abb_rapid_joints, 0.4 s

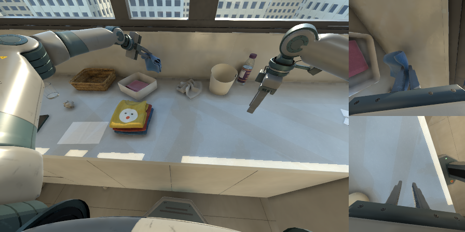R joints 97 54 -81 112 99 -102 -1, 547 -300 163, 0 0 -100, -87 50 0, 36. L joints 104 36 -108 63 108 -32 -94, 939 257 219, 72 -37 -59, 53 -26 81, 13. Torso joints 668. Base. Head 6 48. Camera 135 8 522, 67 7 -74, 10 -99 0
T_ROB_R: MoveAbsJ [96.6,53.9,-81.0,112.2,98.9,-101.6,-0.8], vmax, fine, tool0;
T_ROB_R: g_MoveTo 35.5;
T_ROB_L: MoveAbsJ [103.5,35.7,-108.2,62.5,108.3,-32.0,-94.3], vmax, fine, tool0;
T_ROB_L: g_MoveTo 12.7;
Set_torso [667.8];
Set_base [0.0,0.0,0.0];
Set_head [5.7,47.5];

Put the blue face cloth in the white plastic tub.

T_ROB_L: MoveAbsJ [97.4,34.7,-99.4,50.3,116.7,-37.0,-113.0], vmax, fine, tool0;
T_ROB_L: g_MoveTo 10.2;
